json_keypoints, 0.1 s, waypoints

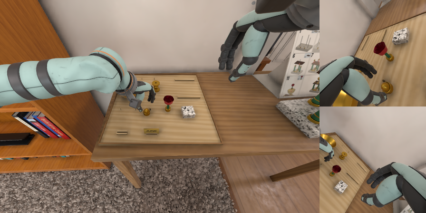R 520 -133 250, 8 0 -100, 100 0 8, 22, tips 12 22 105, 20 57 105, 5 57 105. L 610 49 60, 0 0 -100, -83 56 0, 43, tips 12 -12 104, 20 -67 105, 6 -67 105. Base. Head 0 21. Camera 319 0 368, 67 0 -74, 0 -100 0
{"right": {"points": [509.7, -133.1, 369.9, 498.6, -133.1, 248.6, 540.8, -133.3, 252.1], "thumb": [12.3, 21.8, 104.8], "index": [20.2, 56.6, 105.4], "middle": [5.5, 56.8, 105.3]}, "left": {"points": [610.6, 49.4, 180.0, 584.3, 67.0, 60.0, 636.3, 31.6, 59.9], "thumb": [12.3, -11.7, 104.1], "index": [19.9, -67.2, 105.3], "middle": [5.6, -67.2, 104.9]}, "base": [0.0, 0.0, 0.000], "head": [-0.001, 0.374]}

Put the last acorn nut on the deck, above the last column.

{"right": {"points": [510.4, -132.0, 370.0, 498.7, -132.3, 248.7, 540.5, -132.4, 251.9], "thumb": [12.7, 21.9, 103.8], "index": [19.9, 56.4, 106.1], "middle": [5.5, 56.7, 105.0]}, "left": {"points": [610.6, 48.7, 142.3, 590.9, 62.3, 22.3, 629.9, 35.6, 22.2], "thumb": [12.3, -19.3, 104.1], "index": [19.9, -58.3, 105.3], "middle": [5.5, -58.9, 105.0]}, "head": [0.008, 0.382]}
